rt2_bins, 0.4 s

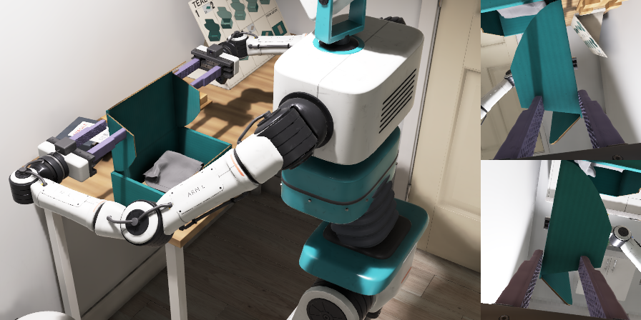R 539 -99 229, 1 100 0, -100 1 -4, 53. L 543 178 229, -2 -100 0, 100 -2 4, 51. Base. Camera -460 1179 1106, 45 -69 -57, -84 -54 0

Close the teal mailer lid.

0 128 138 128 128 128 128 150 128 118 128 128 128 128 154 128 128 128
